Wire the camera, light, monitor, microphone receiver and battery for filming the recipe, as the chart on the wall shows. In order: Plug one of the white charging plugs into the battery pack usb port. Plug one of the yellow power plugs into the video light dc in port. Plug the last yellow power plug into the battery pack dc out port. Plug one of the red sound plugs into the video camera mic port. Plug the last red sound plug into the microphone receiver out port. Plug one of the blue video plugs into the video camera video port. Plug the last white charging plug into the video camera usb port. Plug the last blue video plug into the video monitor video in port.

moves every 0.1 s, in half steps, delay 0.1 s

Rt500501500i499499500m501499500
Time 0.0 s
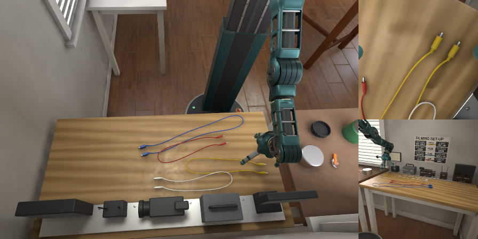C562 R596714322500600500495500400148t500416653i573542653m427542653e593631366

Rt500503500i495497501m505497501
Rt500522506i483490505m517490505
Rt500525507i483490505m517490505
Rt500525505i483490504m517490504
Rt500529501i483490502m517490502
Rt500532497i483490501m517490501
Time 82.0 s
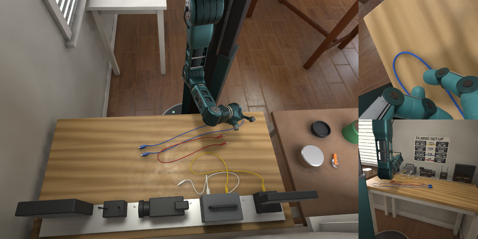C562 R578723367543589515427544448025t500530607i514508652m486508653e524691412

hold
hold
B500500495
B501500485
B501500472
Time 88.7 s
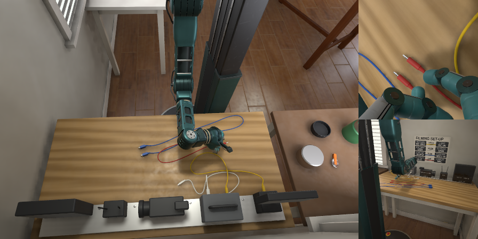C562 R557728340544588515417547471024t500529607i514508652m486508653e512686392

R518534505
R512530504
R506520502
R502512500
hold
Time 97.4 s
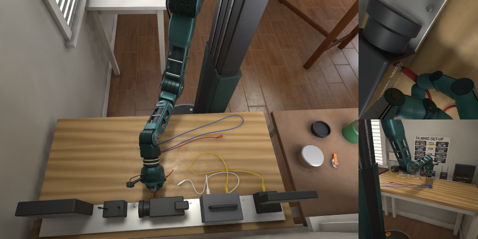C562 R484725285504593462492538592014t500530604i507504649m493504649e500683386

R501496478
R501496476
R501496476
R503494474
hold
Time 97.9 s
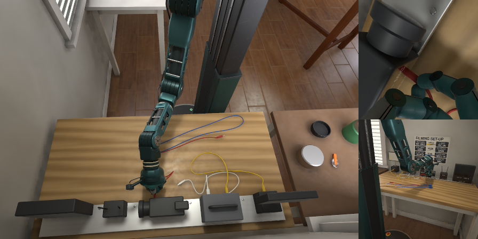C562 R484724283503593463492537593014t500529604i507504649m492505649e500682383

R500504496500500500500
hold
R500504496
hold
hold
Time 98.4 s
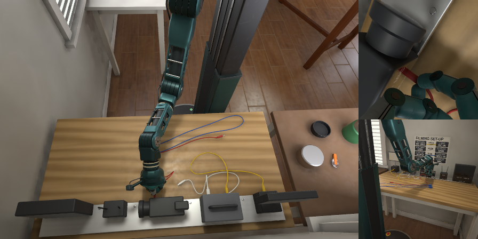C562 R484725283503593464492536593015t500530604i507504649m492505649e500682384

hold
Rt500500502i507504500m495503499
Rt500499499m493504499
Ri507504499
Ri509505502m492505501
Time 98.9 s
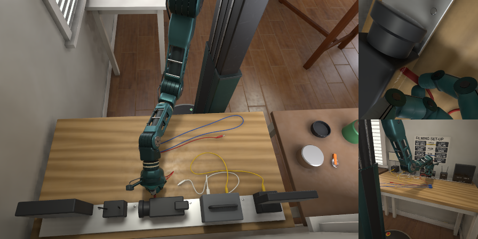C562 R484725283503593463492537593019t500529605i510506649m490506648e500682383

Ri503502503m497501503
Ri500500503m501499503
Rt500500501
Rt500501502i498499501m502499502
hold
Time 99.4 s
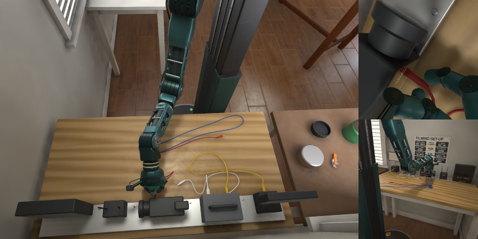C562 R484725283503593463492537593026t500528603i515509652m485509651e500682383

Rt500501502
hold
Rt500500501
R500498500i499500500
R500486500
R500472500m501500500
R500462500
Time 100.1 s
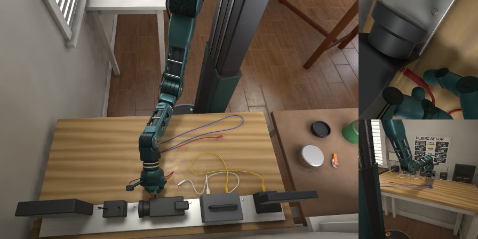C562 R484724283503593463492537593025t500530606i514508652m486508653e500682383

R500456502
R506452512500494500500
R515452524500486500500
R535460545502470500500
R554468562502456500500
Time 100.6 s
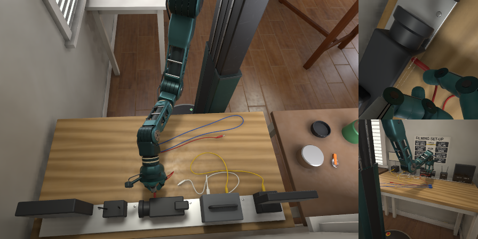C562 R486713285505593463488537592024t500530606i514508652m486508653e499682384

R570480574500444500500
R578492580500440498500
R582502582500436498500
R585508584502434498500
R586512581502434498500
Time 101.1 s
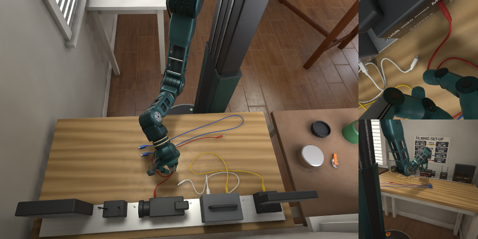C562 R503708303520593469448537577024t500529606i514508652m486508653e502686393

R586514579502434498500
R586518579502434498500
R586520577500434498500
R586524577500436498500
R586526577502436498500
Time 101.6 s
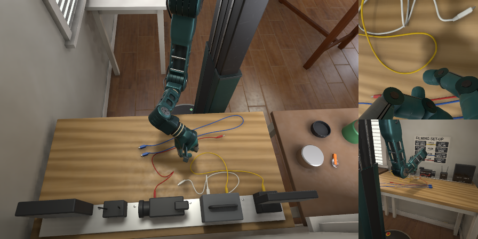C562 R526712324534593485415537536024t500529607i514508652m486508653e505688399

R586530577502434500500
R584532574502436500500
R572532564502442498500
R558530552502452498500
R537528535502464498500
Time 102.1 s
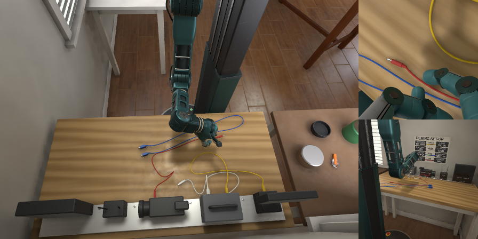C562 R547719343536593505408537486024t500530606i514508652m486508653e510689402

R523524519502476498500
R510514508500488498500
R504506502500496500500
hold
hold
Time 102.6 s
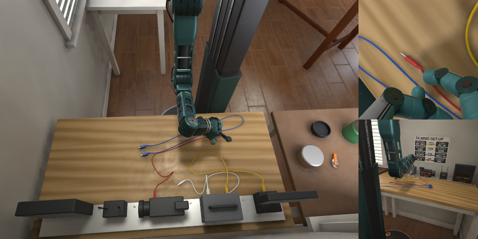C562 R552724349536593512413538469024t500530606i514508652m486508653e511689401

R506512504
R514526506
R520538509
R520540507
R516536508
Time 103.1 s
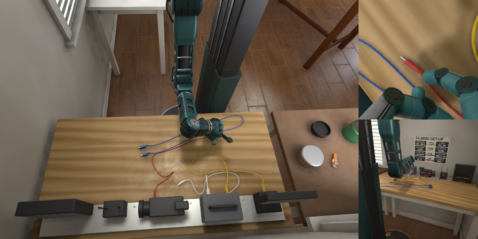C562 R555729350535593513413538469024t500529607i514508652m486508653e512689402

R510530504
R504522502
R502512500
R500506500
Rm499501500
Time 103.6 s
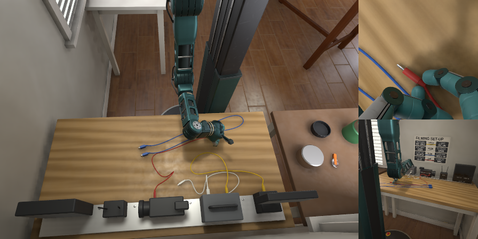C562 R557735351535593513413538469023t500529606i513508652m487508652e512689403

Ri501501501m498501501
Ri502501502m497502501
Ri503502503m496502502
Ri492496499m507496499
Ri486492491m515492491
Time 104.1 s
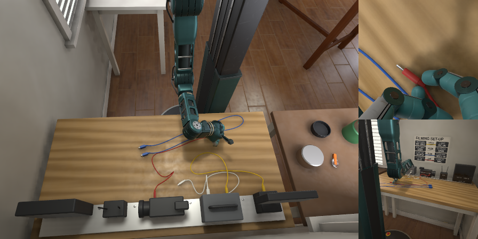C562 R557735350535593512413538469023t500529607i512507652m487508652e512689403

Rt500500498m514492491
Ri492496494m508496494
Ri493497497m505498497
Ri493497496
Rt500500501i493497497
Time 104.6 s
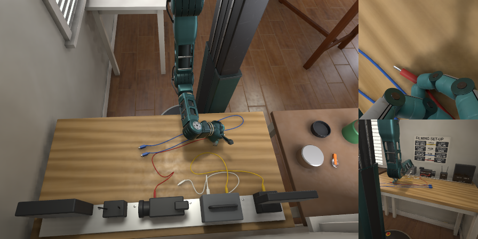C562 R557736351535593513412538469014t500529605i507504649m493504649e512689403

hold
hold
hold
hold
hold
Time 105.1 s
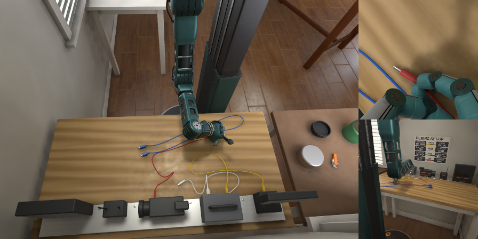C562 R557736351535593513413538469014t500529606i506504650m492504649e512689403

Rt500499498i486492490m514492490
hold
Rt500500499
hold
Rt500500501
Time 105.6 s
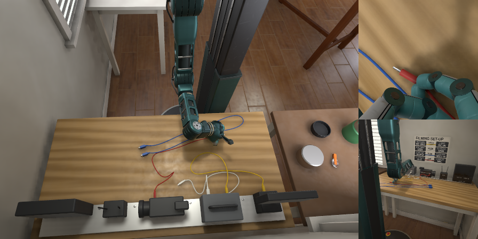C562 R557736351535593513413538469013t500529604i506503649m492504649e512689403

Rt500500502
hold
hold
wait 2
R492480494500504500500
R480460489500510500500
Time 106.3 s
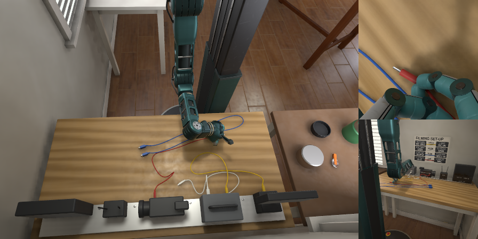C562 R557735350535593512412538470013t500529606i506503649m492504649e512689403

R457448477500522500500
R435452470502534502500
R415458463502542502500
R403468457502546504500
R397478455502548504500
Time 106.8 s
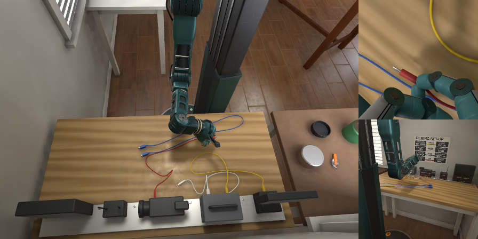C562 R542724343537593504407537494013t500529606i506503649m493504649e510689404

R397484453502548504500
R396488451502548504500
R394490449502550504500
R394494451502550504500
R397494453500550504500
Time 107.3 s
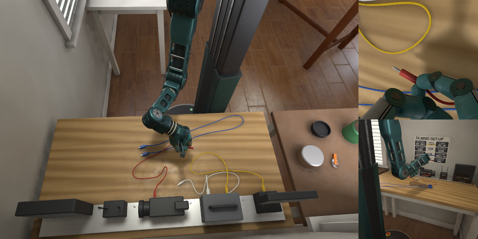C562 R515720331534594491413535534013t500529606i506503649m493504649e504689402

R396496451500550504500
R396498451500550504500
R396500449502550504500
R398500451502550504500
R398502449502550504500
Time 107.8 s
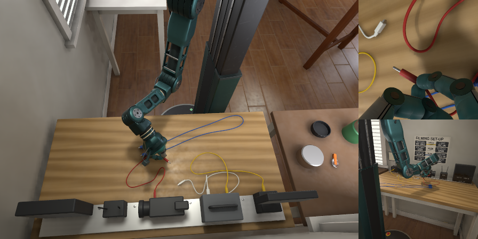C562 R486720316524595478438532572013t500529606i506503649m493504649e495686396

R398502449500550506500
R398502447500550506500
R398504445500550504500
R400506443502550504500
R404508443502548504500
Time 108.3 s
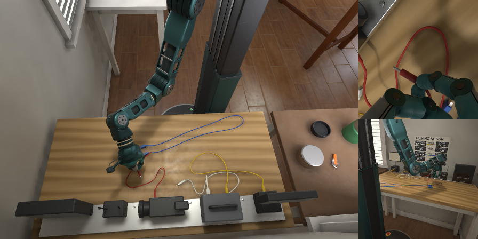C562 R462721304512595473470530591013t500529606i506503649m493504649e489683389

R420508446500544504500
R439510454500538504500
R463510463500528504500
R481508473500518504500
R496506484
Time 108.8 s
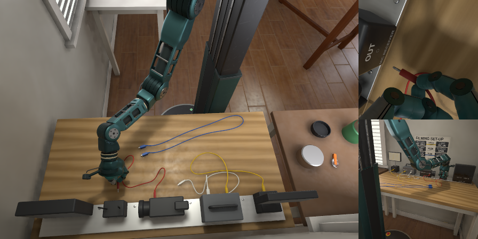C562 R445723293501596472501528596013t500529606i506503649m493504649e482676380

R500502494
hold
hold
R502502490
R501504480498500500500
R501504476
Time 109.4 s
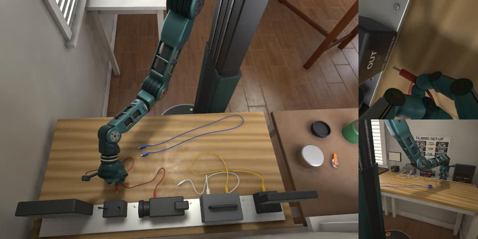C562 R444724291499596472502528596013t500529606i506503649m493504649e482675378

R501504478
R502502484500502500500
R500502492
R500500498
hold
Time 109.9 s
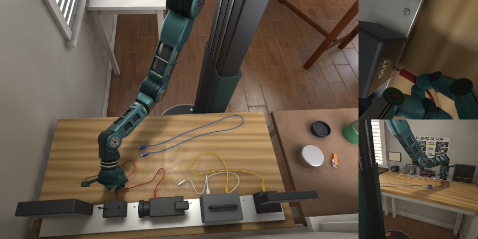C562 R444724286499596471503529596013t500529606i506503649m493504649e481673375

hold
hold
R500498498
R498494496
R494490496
R496492496
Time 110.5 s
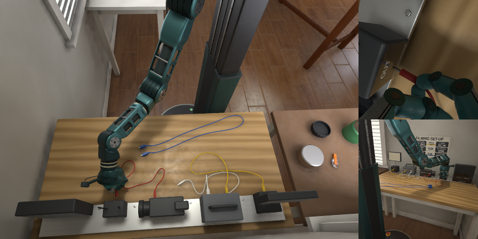C562 R444724285499596471503529596013t500529606i506503649m493504649e481672374

R500500498
R504506498
R506508498
R506508498
R504506498
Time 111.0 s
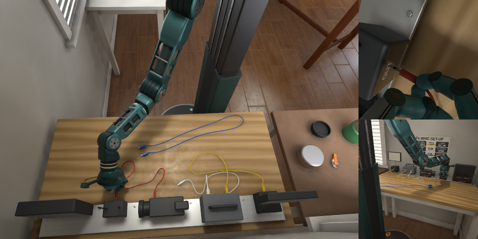C562 R445725285499596471503529596013t500529606i506503649m493504649e481672374

R502504498
R502502496
R500500496
R498498496
R498494494
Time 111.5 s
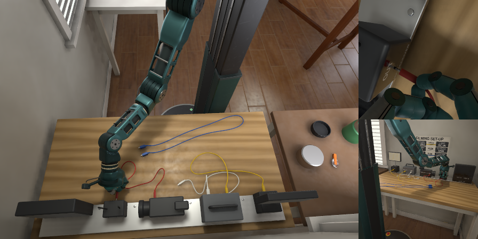C562 R445725284499596471503529596013t500529606i506503649m493504649e481672373

R498494494
R500496492
R500498488
R502498486
R502498486
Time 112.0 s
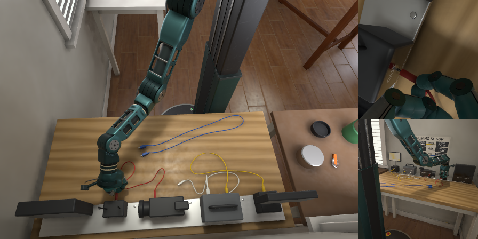C562 R445724283499596472503528596013t500529606i506503649m493504649e481671372

R501498482
R501496480
R501496476
R501496476
R503496476
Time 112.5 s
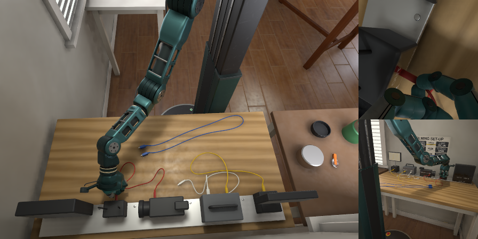C562 R445725281499596473503527596013t500529606i506503649m492505649e480668369

R503494472
hold
R500504496500500500500
hold
Rt500500498
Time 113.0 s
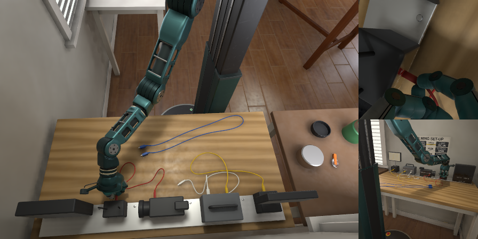C562 R445725280499596473503527596014t500529606i506504650m492505649e480667368

Rt500500497
hold
hold
R500500496i497498497m504497496
Rt500500501i507504499m493504499
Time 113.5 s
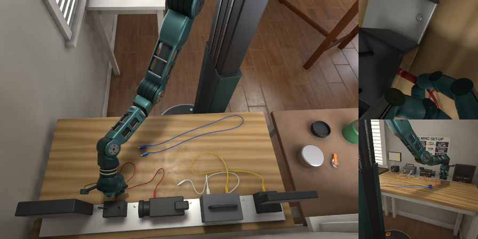C562 R445725280499596473503527596014t500529603i506504650m492505649e480668369

Rt500500502
Rt500500502i507504499m493504499
Rt500500503i507504503m495503502
R500500500t500500501i503502504m499501503
Rt500500498i499500503m503498502
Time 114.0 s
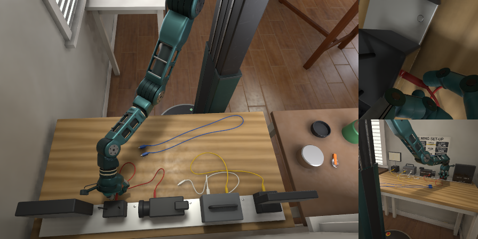C562 R445725280499596473503527596027t500529606i515509650m484509649e480668369

Ri498499502m503498502
Rm502499502
hold
hold
R502500500t500500501
R502498500
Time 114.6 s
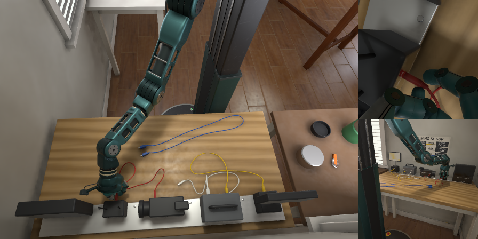C562 R445725280499596473503527596024t500529604i514508653m486508652e480667368

R500486500t500500502
R500472500t500500502
R500462502
R500458502
R500458504494500504500
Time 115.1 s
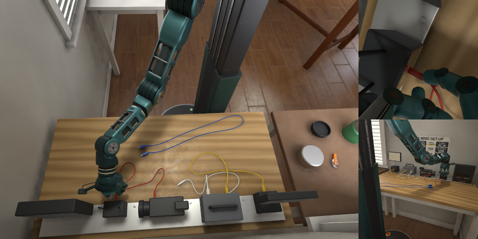C562 R445719280499596473503527596024t500529606i514508653m486508652e480668369

R500460506486498512500
R506466514485490528500
R508464516487480544500
R512470516494474556500
R512476516498470560500
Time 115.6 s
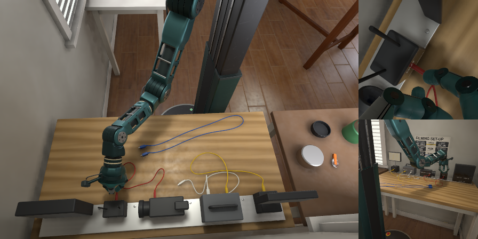C562 R445709282480591462487536592024t500529606i514508653m486508652e485675376

R514482516504470562500
R513486518508470564500
R513490518510468564500
R515494520512468562500
R515498520514468562500
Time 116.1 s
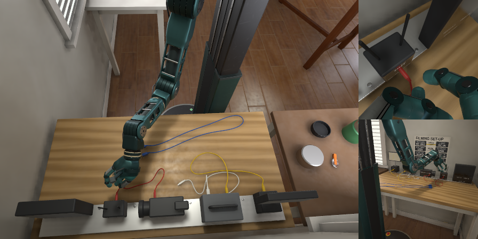C562 R448705286446571456447512584024t500529606i514508653m486508652e495682384

R515500520518468561500
R513502520520468559500
R513502522520468559500
R513504522520468559500
R513504522522468559500
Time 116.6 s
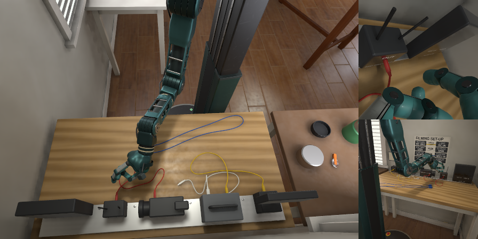C562 R451704291428544446431466564024t500529606i514508653m486508652e501686393

R513504522524468557500
R513504524524468557500
R513506524526468557500
R513508524526468557500
R513508526528466557500
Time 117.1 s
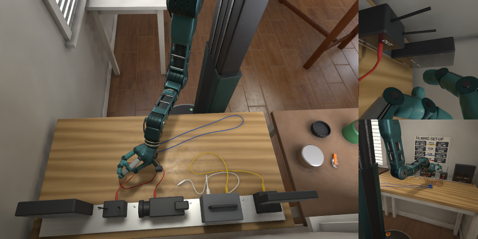C562 R454704297430519432446423534024t500529606i514508653m486508652e505689403

R513508526528466555500
R513506526530468555500
R513508526530468555500
R513510528532468553500
R513508528532466553500
